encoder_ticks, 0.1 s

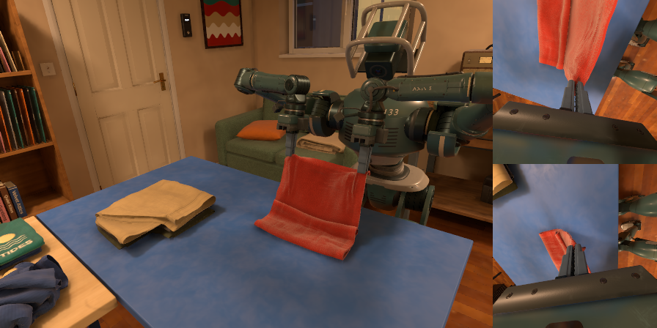R joints 129 48 -101 125 -69 87 -14, 360 -159 964, 20 0 -98, -98 1 -20, 3. L joints 126 31 -97 120 110 -85 -4, 360 77 962, 21 1 -98, -98 1 -21, 4. Torso joints 244. Base. Camera 1146 369 1311, -68 -63 -37, -66 75 -6
3517,2590,895,3474,1258,3041,1885,3,3478,2404,942,3410,3302,1079,1999,4,244,0,0,2048

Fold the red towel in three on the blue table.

3546,2581,913,3428,1265,3068,1848,0,3508,2392,957,3358,3311,1051,1967,6,243,0,0,2048
